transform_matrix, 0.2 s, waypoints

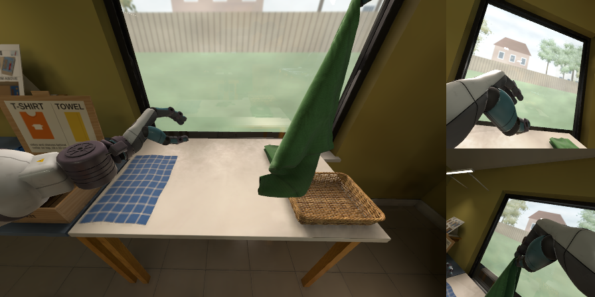R 599 -246 661, 55 52 -65, 63 27 73, 0, tips 21 48 154, 30 64 155, 7 62 155. L 680 139 350, 51 -74 -43, -79 -21 -58, 50, tips 22 -23 153, 30 -93 154, 6 -93 154. Base. Head 0 35. Camera 233 0 581, 82 0 -57, 0 -100 0
right matrix: -0.557 0.626 0.545 0.599 0.810 0.265 0.523 -0.246 0.183 0.733 -0.655 0.661; gripper: 0.000; thumb: 0.021 0.048 0.154; index: 0.030 0.064 0.155; middle: 0.007 0.062 0.155
left matrix: -0.341 -0.789 0.512 0.680 -0.634 -0.209 -0.745 0.139 0.694 -0.578 -0.428 0.350; gripper: 0.050; thumb: 0.022 -0.023 0.153; index: 0.030 -0.093 0.154; middle: 0.006 -0.093 0.154
base: 0.000 0.000 0.000
head: 0.000 0.609

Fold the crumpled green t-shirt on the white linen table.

right matrix: -0.527 0.641 0.558 0.615 0.829 0.243 0.504 -0.236 0.187 0.728 -0.660 0.672; thumb: 0.024 0.078 0.142; index: 0.029 0.043 0.146; middle: 0.007 0.053 0.150
left matrix: -0.340 -0.789 0.511 0.680 -0.635 -0.208 -0.744 0.140 0.693 -0.578 -0.430 0.350; thumb: 0.021 -0.022 0.153
